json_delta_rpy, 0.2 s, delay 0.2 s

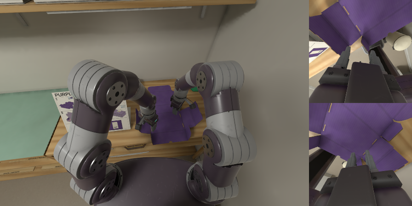R 442 -138 136, 0 -1 -100, 80 -60 0, 30. L 334 32 144, -1 0 -100, -62 -79 0, 60. Base. Head 0 52. Camera 17 0 759, 61 0 -79, 0 -100 0

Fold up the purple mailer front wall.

{"right": {"position": {"x": -1.4, "y": 9.7, "z": -15.2}, "rotation": {"roll": -0.2, "pitch": 0.1, "yaw": 8.3}}, "left": {"position": {"x": -4.6, "y": -1.7, "z": -6.8}, "rotation": {"roll": -0.2, "pitch": -0.1, "yaw": -8.1}, "grip": 0.96}}
